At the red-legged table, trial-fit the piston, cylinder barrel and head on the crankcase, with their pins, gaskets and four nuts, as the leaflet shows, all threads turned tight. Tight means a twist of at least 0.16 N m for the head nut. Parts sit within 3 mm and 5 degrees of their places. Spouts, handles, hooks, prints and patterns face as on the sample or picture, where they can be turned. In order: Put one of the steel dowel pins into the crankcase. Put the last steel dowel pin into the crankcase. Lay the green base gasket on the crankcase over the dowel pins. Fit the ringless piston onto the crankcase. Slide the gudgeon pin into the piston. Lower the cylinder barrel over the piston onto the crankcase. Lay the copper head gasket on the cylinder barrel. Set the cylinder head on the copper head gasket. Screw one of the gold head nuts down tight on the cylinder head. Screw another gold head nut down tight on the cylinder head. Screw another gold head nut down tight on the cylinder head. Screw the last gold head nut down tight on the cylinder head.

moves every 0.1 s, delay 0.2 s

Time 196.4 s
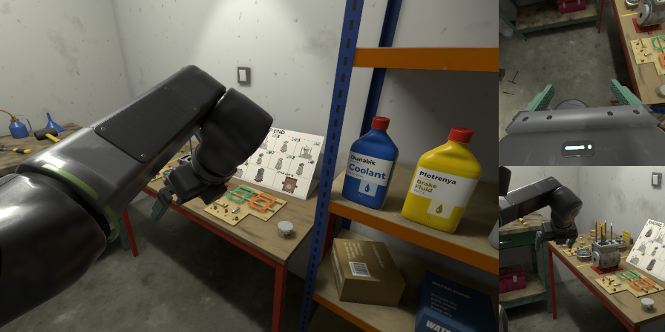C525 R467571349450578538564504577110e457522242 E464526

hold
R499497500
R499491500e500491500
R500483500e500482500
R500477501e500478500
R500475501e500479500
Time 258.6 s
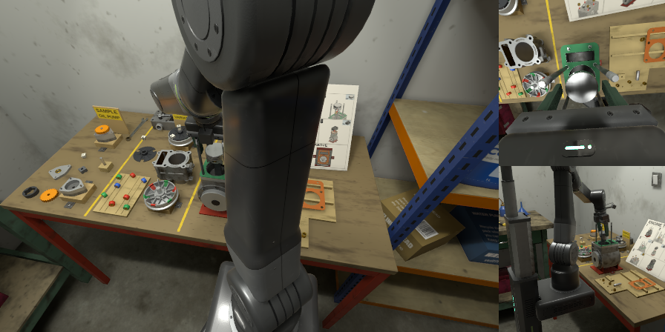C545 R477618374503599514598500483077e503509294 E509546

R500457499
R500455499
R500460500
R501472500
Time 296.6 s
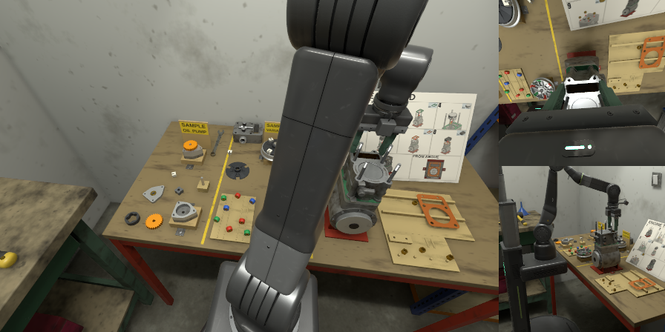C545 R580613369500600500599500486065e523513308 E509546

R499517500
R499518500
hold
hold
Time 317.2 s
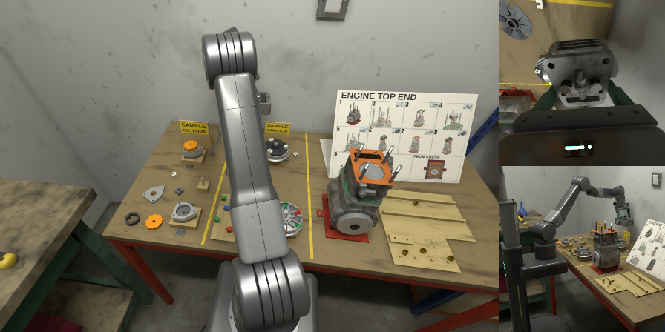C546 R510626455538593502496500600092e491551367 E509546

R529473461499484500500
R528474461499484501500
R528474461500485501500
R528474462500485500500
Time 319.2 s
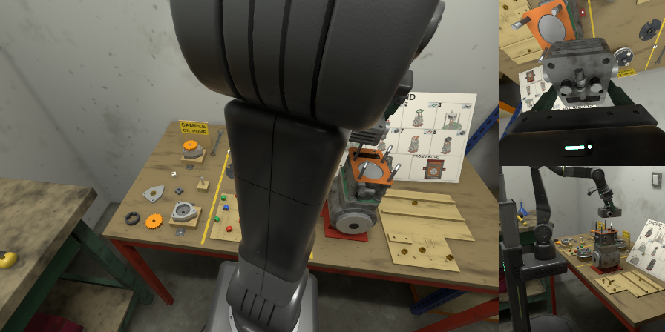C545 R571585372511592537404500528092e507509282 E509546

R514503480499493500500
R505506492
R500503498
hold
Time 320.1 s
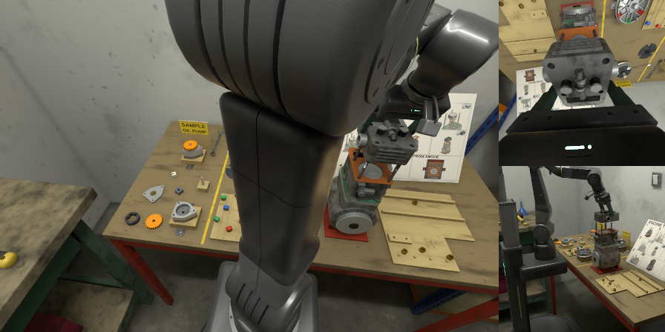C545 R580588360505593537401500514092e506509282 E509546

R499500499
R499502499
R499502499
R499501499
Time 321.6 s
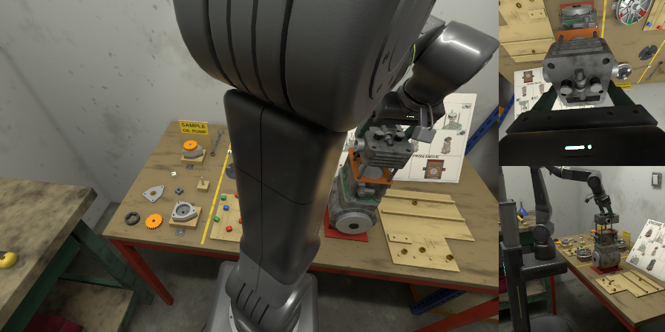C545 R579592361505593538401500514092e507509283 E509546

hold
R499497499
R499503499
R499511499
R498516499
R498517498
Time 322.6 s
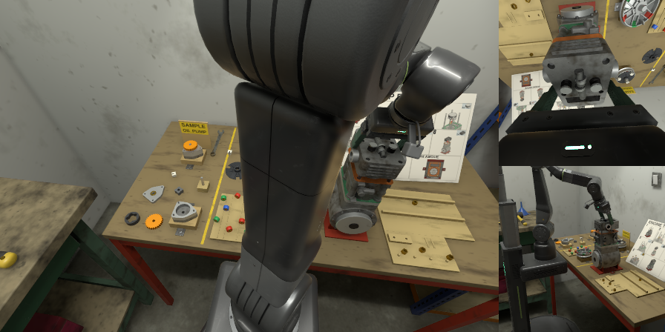C545 R579602361505592538401500514092e509509286 E509546

hold
R498499499
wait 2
R499502500500500500513
hold
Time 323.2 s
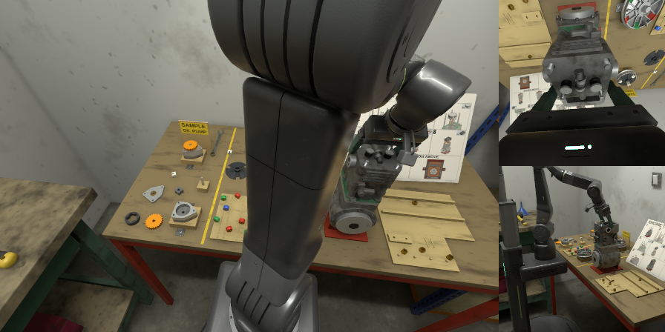C545 R579606361505592538401500514092e511509287 E509546

hold
hold
hold
hold
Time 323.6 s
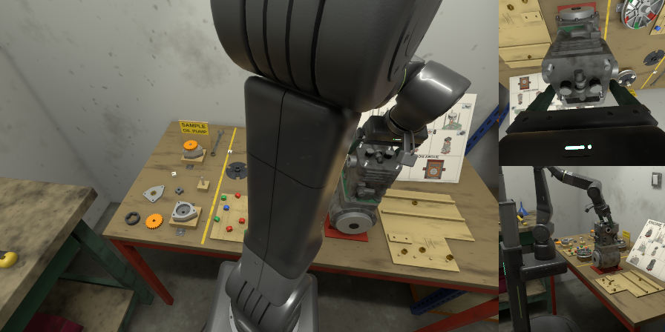C545 R579606361505592538401500514105e511509288 E509546

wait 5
R500500500
hold
hold
hold
R499490500
R499479498
R500473487499497500500
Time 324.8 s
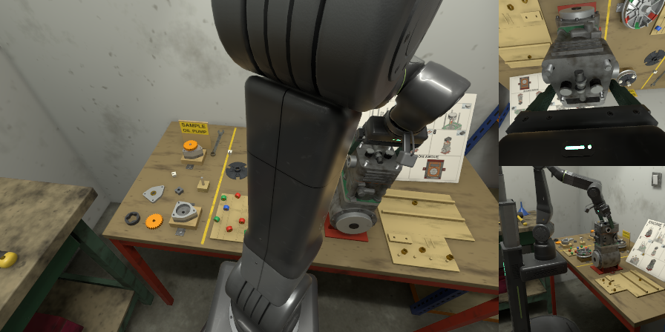C545 R579606361505592538401500514105e511509288 E509546

R501473474497495500460
R502479461496492500460
R504490453495489500460
R511506456494487500500
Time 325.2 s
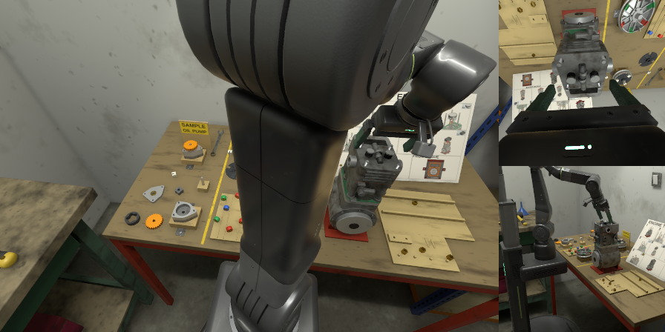C545 R579596355504593536401500510105e507509283 E509546

R519520463493487500500
R525533476492487500460
R527540488493488499460
R527543494494489499473
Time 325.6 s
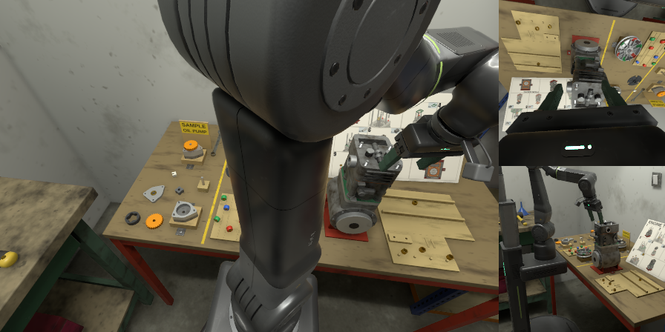C545 R584597337498596529400500492065e506509283 E509546

R527543495495490499500
R527543495495490498500
R527542495495489498500
R527542495495489497500
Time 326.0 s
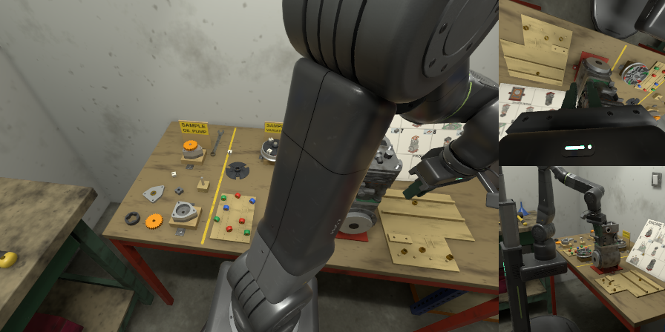C545 R596615333494598520403499475019e524510294 E509546

R527542495495490497500
R527542495495490497500
R527542495495490497500
R527542495496489497500
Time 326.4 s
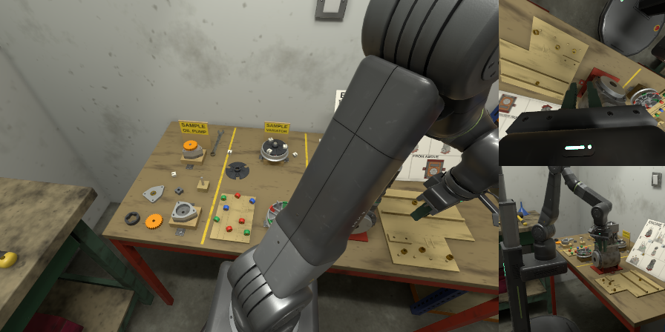C545 R608634330495599512409500459019e543516304 E509546

R526541495496489497500
R525538495496491497500
R522533495497492497500
R516524497498494497500
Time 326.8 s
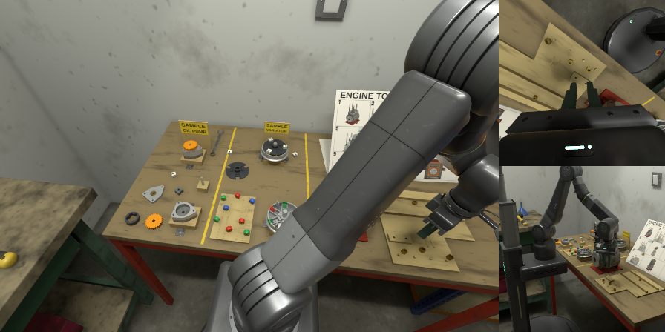C545 R619651328496600505415500447019e560526312 E509546

R509514498498496498500
R504505499
hold
R499499500
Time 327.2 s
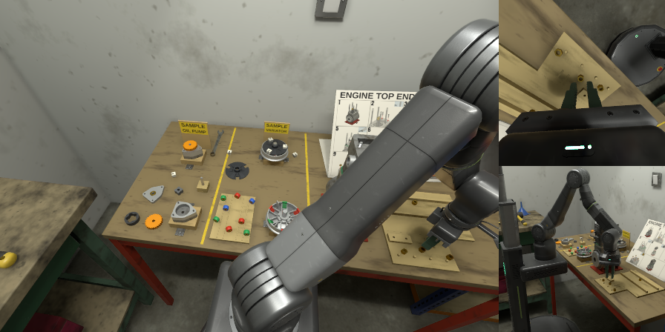C545 R628664327500600500422500437019e570534316 E509546

hold
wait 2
R499506499500501500500
R499513499500502500500
R499515500500502500500
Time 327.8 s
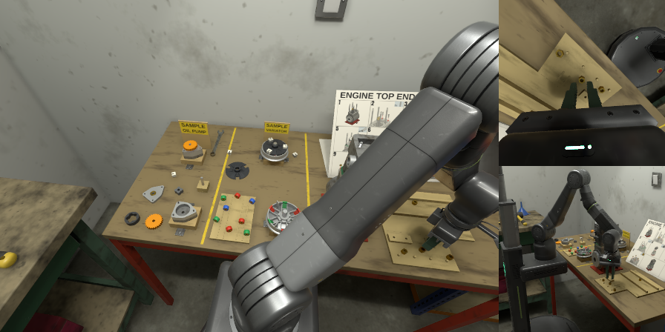C545 R628665327500600500422500437019e570534316 E509546

R499514500
R499511500
R499509500
hold
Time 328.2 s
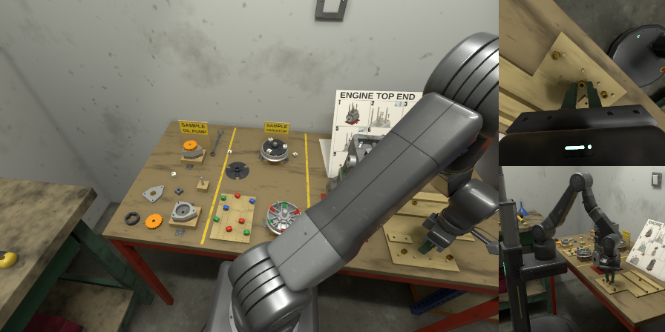C545 R628671327500600500421499439019e574538318 E509546

hold
hold
hold
R499500499500501499481
hold
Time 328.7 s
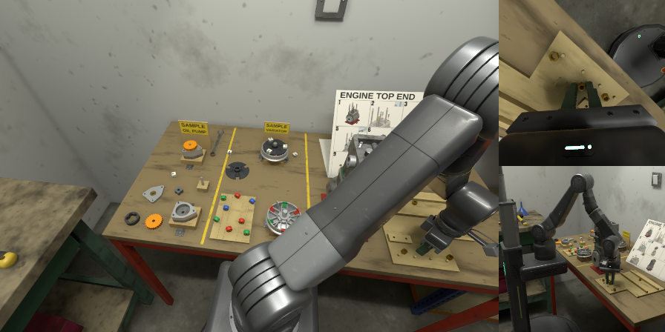C545 R628673327500600500421500439019e575539318 E509546

R499499500500500500500
hold
hold
hold
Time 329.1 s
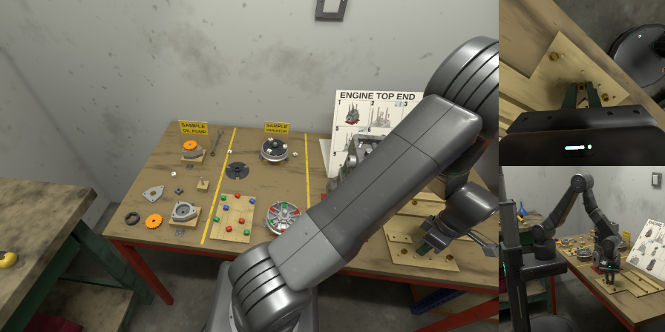C545 R628673327500600500420500439013e575539318 E509546

R500498499
R499490500
R498479501501498500500
R492468506500491500500
R486461512500484500500
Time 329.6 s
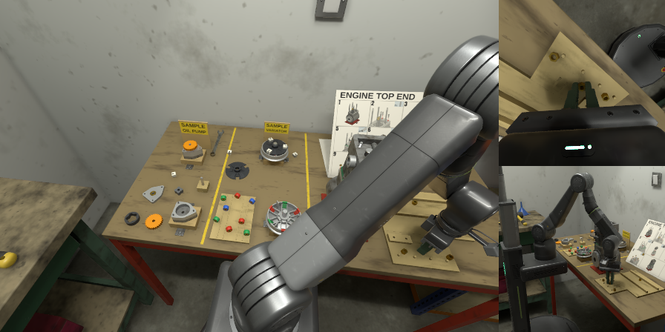C545 R628672327500600500420500439012e574538318 E509546

R482456516500479500500
R481454517500477500500
R481454518500476500500
R481454518500476501500
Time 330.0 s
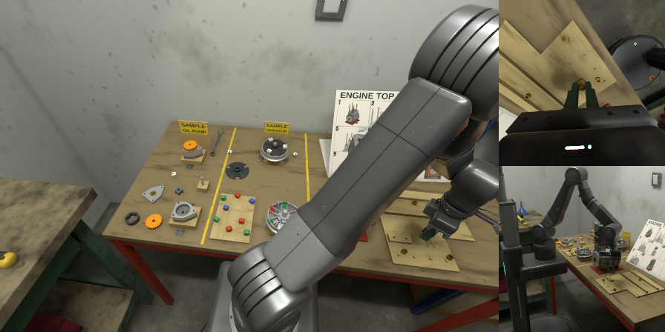C545 R623656331500600500435500424012e562529316 E509546

R481454518500476501500
R481454518500476500500
R481454518500476500500
R481454518500476500500
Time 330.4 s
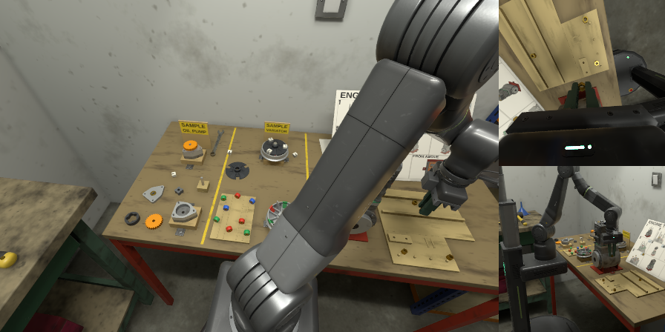C545 R617638338500600500462500407012e548520312 E509546

R481454518500476501500
R480454518500476501500
R479455518500476500500
R475457518500475500500
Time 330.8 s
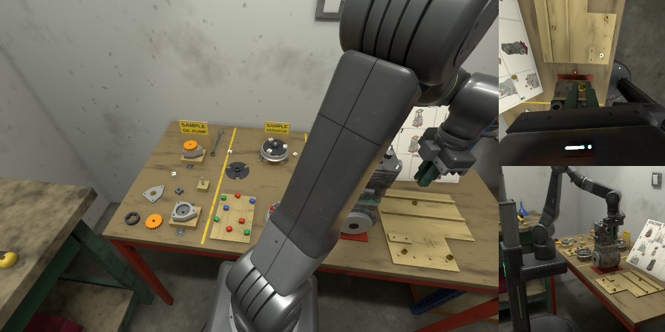C545 R609618347501600500498500400012e535515308 E509546

R467464517500474500500
R460473516500473500500
R453484514500474500500
R450493511500475501500
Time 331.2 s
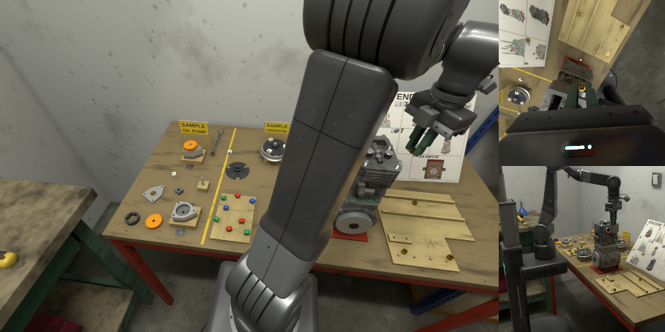C545 R599599355501600500536499407012e525512303 E509546

R454499509500478501500
R462502507500483501500
R476506504500490500500
R490509502500495500500
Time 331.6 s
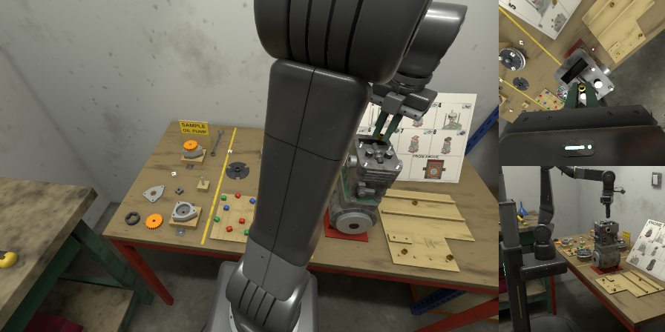C545 R577593361501600499571499430012e516510296 E509546

R498506500
R499502500
hold
hold
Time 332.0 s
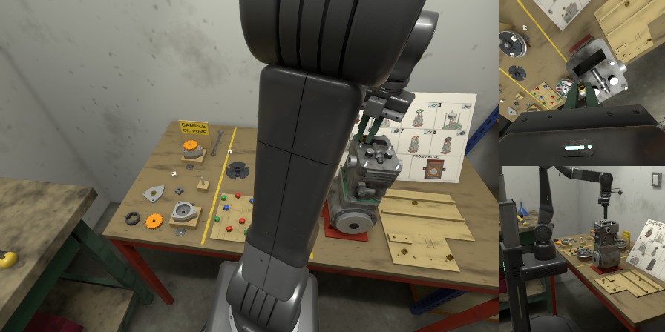C545 R571596362501600499578499438012e514510294 E509546

R500502500
R501505500
R500505500
R500504500
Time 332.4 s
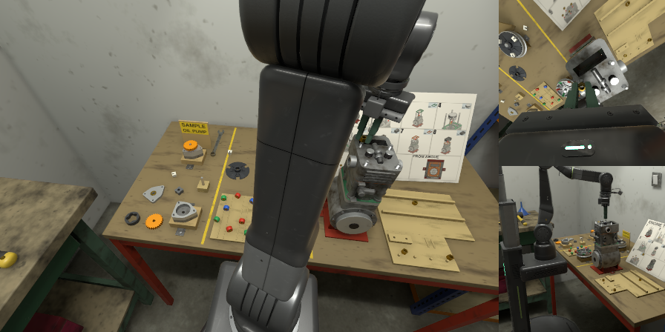C545 R570596362501600499578499437012e514510295 E509546

R499506499
R499508499
R499506500
hold
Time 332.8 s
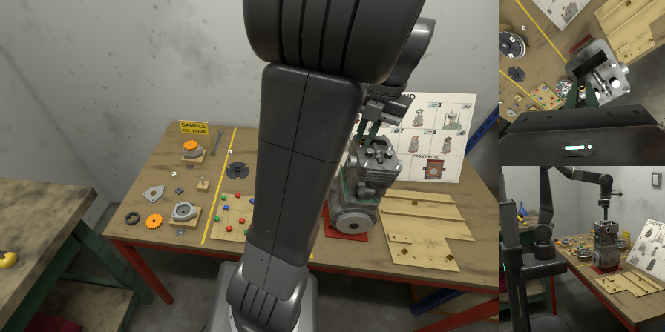C545 R571599362501600499578499437012e515510295 E509546

hold
R499502500501524500500
R499502500501547500500
R499501500500556500500
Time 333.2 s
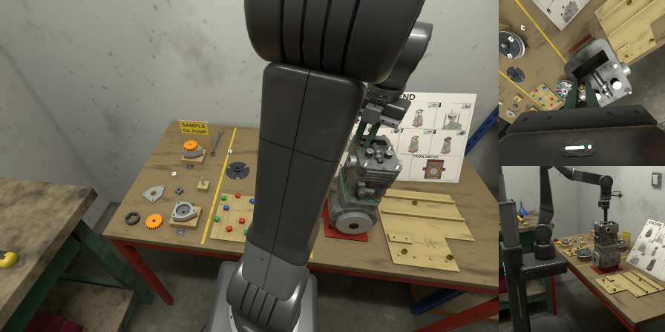C545 R571600362501600499578499437012e515510296 E509546

R499501500500557500500
R499501499501557500500
R500501499501557500500
R499501499500557500500
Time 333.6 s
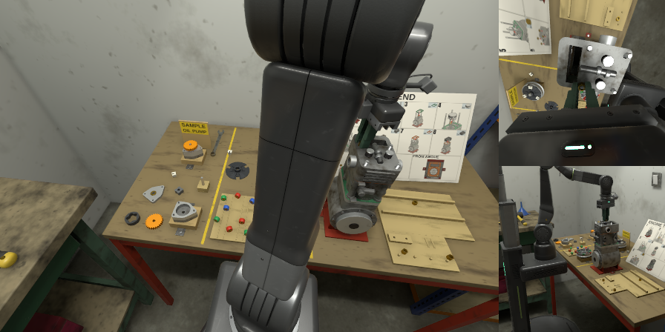C545 R571600362501600500502500400012e515510296 E509546

R499501499500557500500
R499501499500557500500
R499501499500557500500
R499501499501557500500
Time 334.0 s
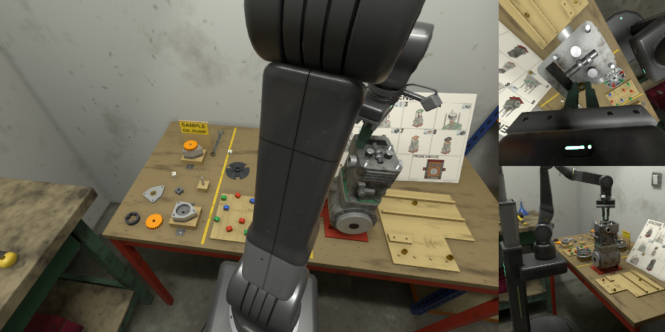C545 R571600362500600500427500432012e515510296 E509546

R499501499500557499500
R499501499500557500500
R499501499500557500500
R499501499500557500500
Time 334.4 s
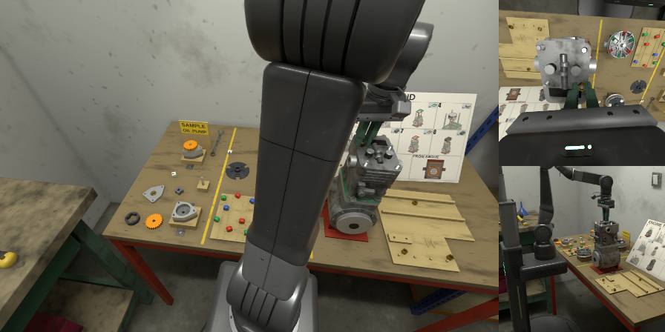C545 R571600362500600500401500510012e515510296 E509546

R499501499500557500500
R499501499500557500500
R499501499501557499500
R499501499500557499500
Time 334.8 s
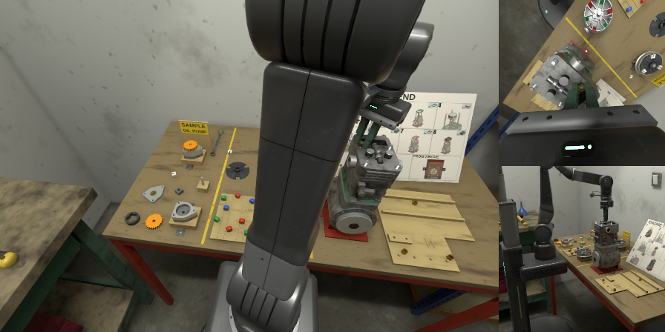C545 R571600362500600500442500581012e515510296 E509546

R499501499500557500500
R499501499500557500500
R499501499500557500500
R499501499501557500500
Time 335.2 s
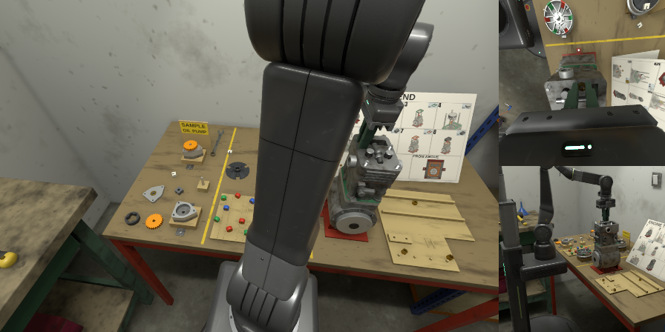C545 R571600362501600500512500599012e515510296 E509546

R499501500501557500500
R499500500500557500500
R499500500500557500500
R499500500501557499500
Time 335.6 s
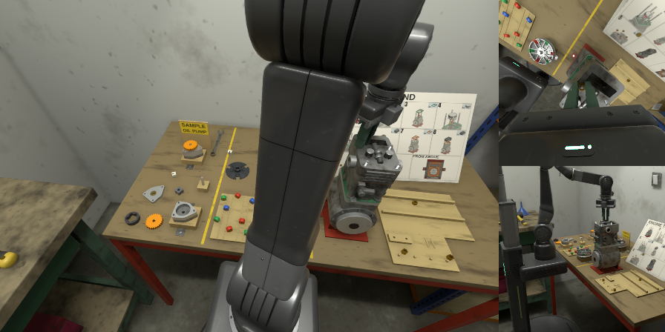C545 R571600362500600500588500547012e515510296 E509546

R499500500500553499510
R499500500500533500505
hold
hold
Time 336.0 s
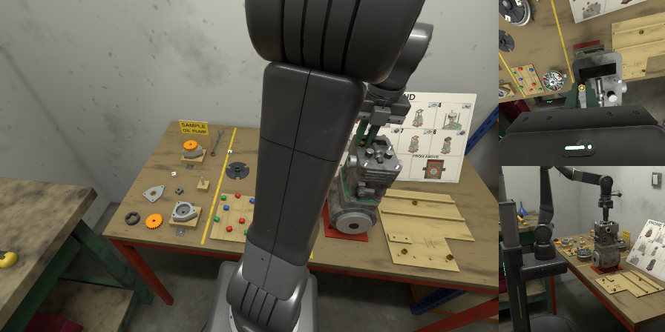C545 R571600362500600499596500471012e515510296 E509546

hold
hold
R500500499
hold
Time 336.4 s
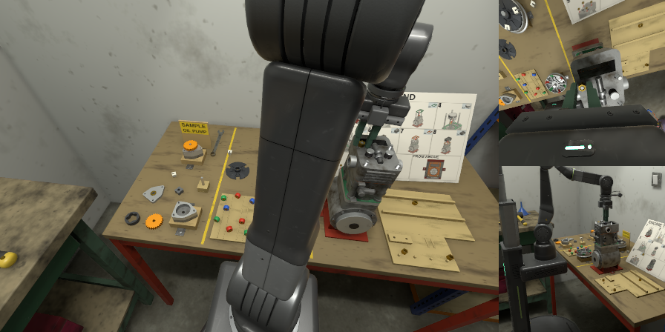C545 R571601362500600500595500467017e515510296 E509546

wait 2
R499499500500477500500
R499499500500453500500
R499500500500444500500
R500500499500444500500
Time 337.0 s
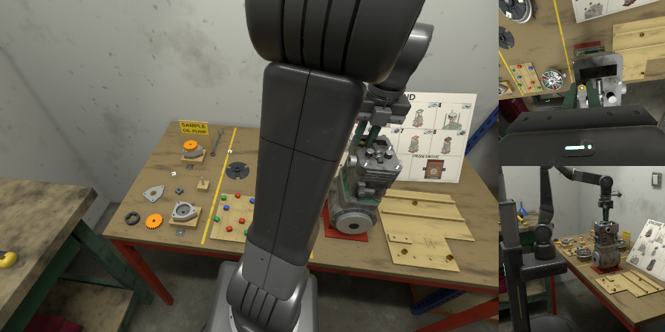C545 R571600362500600500600500491017e515510296 E509546

R500500499500444500500
R500500499500444500500
R499499500500443500500
R499499500500443500500
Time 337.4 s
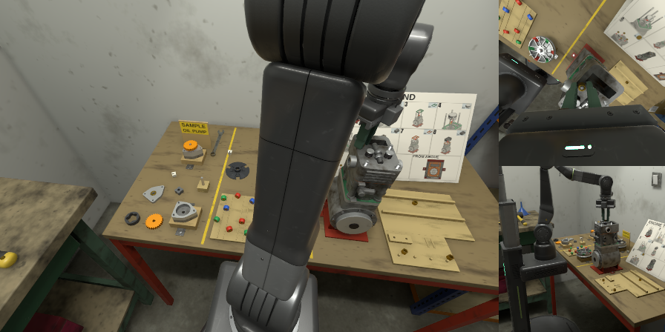C545 R571601362500600500573500568017e515510296 E509546

R499500500499444500500
R500500499499444500500
R500500500500443500500
R499499500500443500500
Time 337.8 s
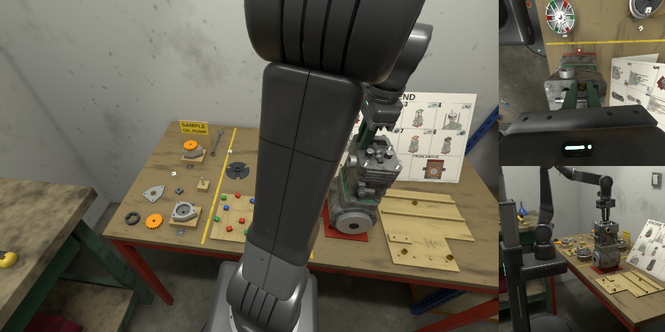C545 R571601362501600500497500600017e515510296 E509546

R499499499500444500500
R500500499500444500500
R500500500499444500500
R499500500499443500500
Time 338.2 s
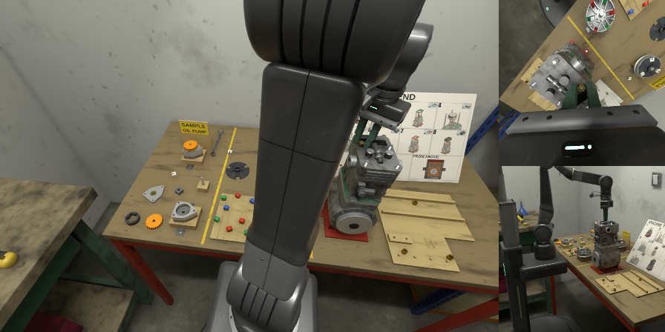C545 R571600362501600500423500564017e515510296 E509546

R499499500500443500500
R499499499500444500500
R500500499500444500500
R500500500500443500500
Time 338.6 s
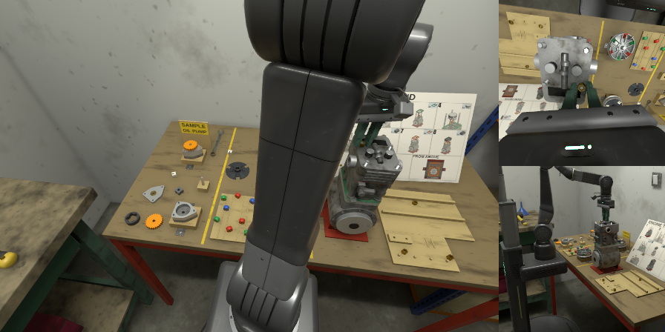C545 R571600362500600500401500484017e515510296 E509546

R499500500500443500500
R499499500499444500500
R499499499499444500500
R500500500500443500500
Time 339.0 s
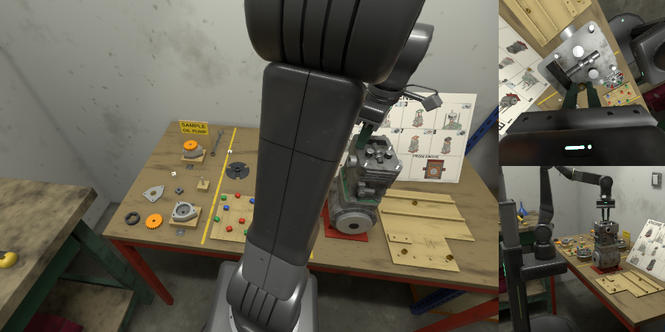C545 R571601362500600500447500415017e515510296 E509546

R500500499500443500500
R500500499500444500500
R499499500500444500500
R499499500500447500483
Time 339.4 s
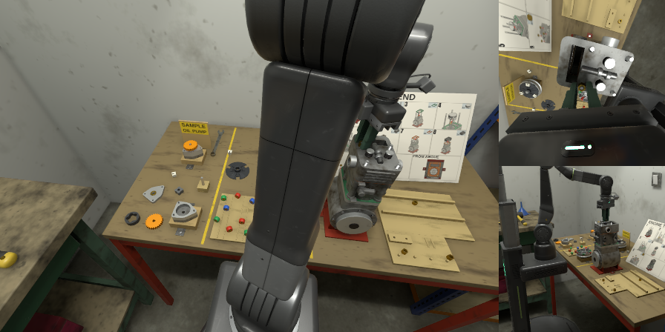C545 R571600362500600499529499404017e515510296 E509546

R499500500500467500500
R500500499
R500500499500498500500
hold
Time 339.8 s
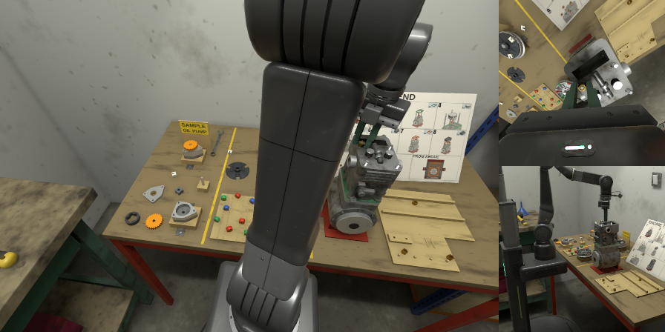C545 R571600362501600500578499437017e515510296 E509546

hold
R499499500500504500500
R499499500500524500500
R499499500501545500500
